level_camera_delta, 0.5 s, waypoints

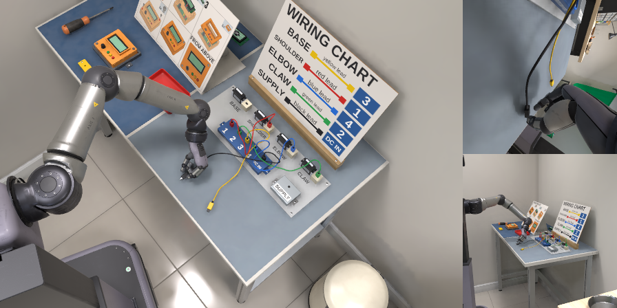R -108 1261 518, -60 70 -38, 65 16 -74, 6, tips 12 25 104, 13 52 106, 6 37 62, -9 34 55. Base. Camera 1286, 2 91 42, 100 -2 0

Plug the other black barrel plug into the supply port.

R500507499507500506494t502511497i503489496m500500497r500500498 B500500500
